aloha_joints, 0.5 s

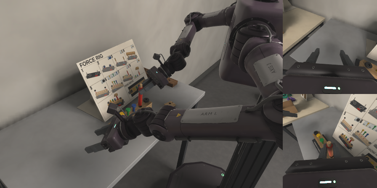R joints 68 32 -104 118 -7 -49 -95, 442 100 163, 60 56 -57, 68 -73 0, 17. L joints 88 105 -125 122 2 -28 -94, 467 447 159, 80 14 -58, 17 -99 0, 70. Torso joints 782. Base. Camera 165 864 684, 28 -78 -55, -93 -37 5
[1.537, 1.830, -2.189, 2.131, 0.040, -0.483, -1.640, 0.63, 1.180, 0.557, -1.808, 2.065, -0.127, -0.858, -1.660, 0.16, 0.782, 0.000, 0.000, 0.000]

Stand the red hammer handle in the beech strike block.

[1.537, 1.830, -2.189, 2.132, 0.039, -0.483, -1.639, 0.63, 1.182, 0.563, -1.809, 2.070, -0.125, -0.856, -1.662, 0.00, 0.782, 0.000, 0.000, 0.000]
